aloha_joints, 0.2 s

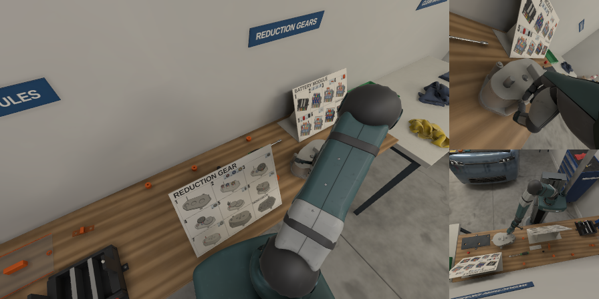R joints 51 44 118 -21 0, 405 -396 72, 1 -2 -100, 64 -77 2, 3, tips 20 33 105, 18 59 108, 7 44 72. Torso joints 765. Base. Head -17 50. Camera 14 150 853, 62 -19 -76, -29 -96 0
[0.883, 0.775, 2.059, -0.361, -0.001, 0.03, 0.020, 0.033, 0.105, 0.018, 0.059, 0.108, 0.007, 0.044, 0.072, 0.765, 0.000, 0.000, 0.000, -0.298, 0.870]

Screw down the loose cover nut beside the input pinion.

[0.884, 0.775, 2.059, -0.361, -0.002, 0.03, 0.009, 0.033, 0.106, 0.026, 0.057, 0.108, 0.007, 0.043, 0.072, 0.765, 0.000, 0.000, 0.000, -0.298, 0.870]
